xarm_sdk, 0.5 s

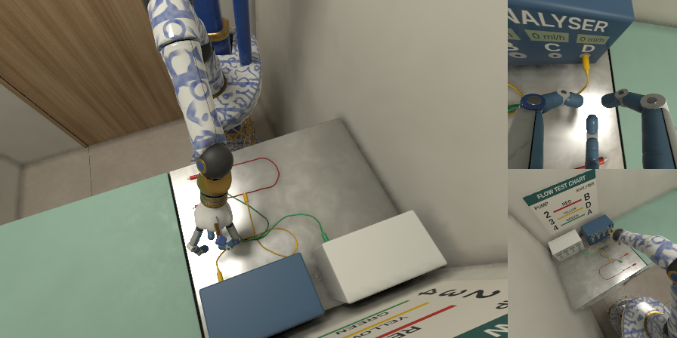R 670 85 83, 54 -14 -83, -23 -97 1, 30, tips 0 -23 133, 20 12 132, -20 11 132. Base. Camera 761 218 731, -43 -4 -90, 0 100 -4
arm.set_servo_cartesian([670.4, 85.0, 82.9, 179.4, -34.2, -13.3])
arm.set_gripper_position(178)
arm.move_thumb(0.0, -22.7, 132.7)
arm.move_index(19.7, 11.6, 132.4)
arm.move_middle(-20.1, 11.3, 132.4)
base.move(0.0, 0.0, 0.0)

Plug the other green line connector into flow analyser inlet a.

arm.set_servo_cartesian([615.8, 90.7, 98.3, 174.7, -21.9, -48.3])
arm.set_gripper_position(180)
arm.move_thumb(0.0, -23.6, 132.9)
arm.move_index(20.2, 11.9, 132.4)
arm.move_middle(-20.2, 11.3, 132.5)
base.move(0.1, 0.0, 0.0)
